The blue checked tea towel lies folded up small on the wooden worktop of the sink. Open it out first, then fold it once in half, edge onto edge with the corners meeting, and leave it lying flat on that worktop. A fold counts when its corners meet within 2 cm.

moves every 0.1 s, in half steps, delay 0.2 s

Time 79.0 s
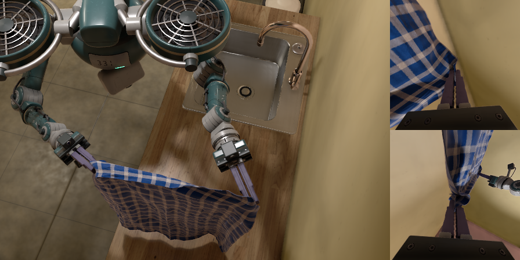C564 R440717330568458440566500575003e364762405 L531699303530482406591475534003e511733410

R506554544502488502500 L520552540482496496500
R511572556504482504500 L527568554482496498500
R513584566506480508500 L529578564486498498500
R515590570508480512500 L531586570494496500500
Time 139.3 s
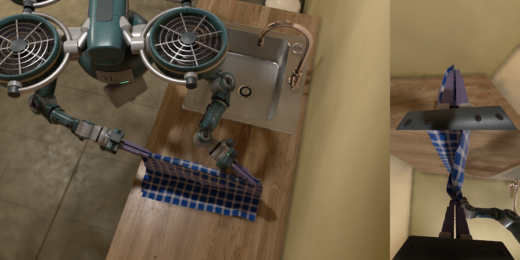C564 R460818384591528470530506595003e359807431 L553818357572536441454463420003e528790445

R519564572482502520500 L523564568506508540500
R519564572482502520500 L521564570506508538500
R521568574482502520500 L523566574504510538500
R523566576480502520500 L523566578502510538500
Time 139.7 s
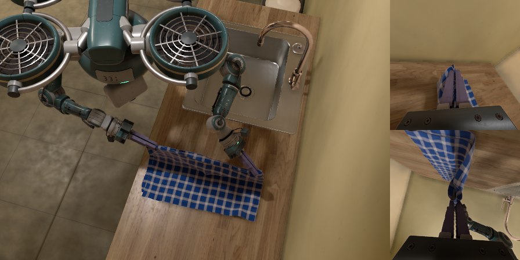C564 R463829396587535465530519594003e364814446 L557830369559553439459455421003e536778457

R523564578480504522500 L525564578502510536500
R523556576480504520500 L521556574502510532500
R519546564484502516500 L517546564500508528500
R515534550488502512500 L513536552500506522500
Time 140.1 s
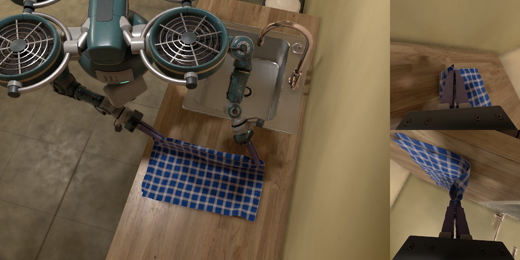C564 R467843411581541458528536589003e372816465 L561842384540566436465447423003e540762461

R510528542490502512500 L510530544500504520500
R512526544490502512500 L512526544500504518500
R512526544488500512500 L514526546498504518500
R512526542490500510500 L512526544498504516500
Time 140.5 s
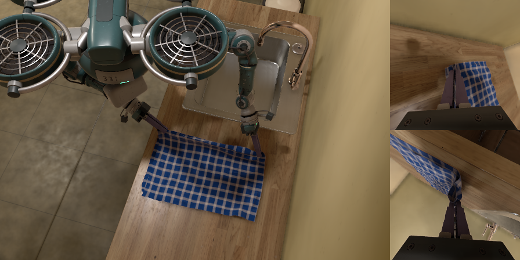C564 R471850422576545453525547585003e378813478 L564850395525571435471441425003e540759461

R512526544490502510500 L510526544498504516500
R512524544490502510500 L512524544500504516500
R512524544490502510500 L512524544500504518500
R510522536492502510500 L508522536500504516500
